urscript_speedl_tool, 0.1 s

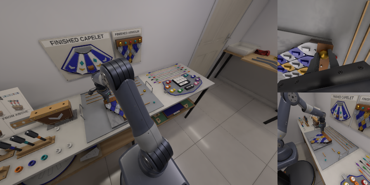R -263 590 486, 0 100 -1, -83 0 56, 27. Base. Camera 675, 0 72 70, 100 0 0

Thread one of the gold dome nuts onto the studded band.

speedl(in_tool([0.006, -0.007, 0.001, -0.01, 0.00, 2.17]), a=5)
rq_move(216)
set_base([0.000, 0.000, 0.00])
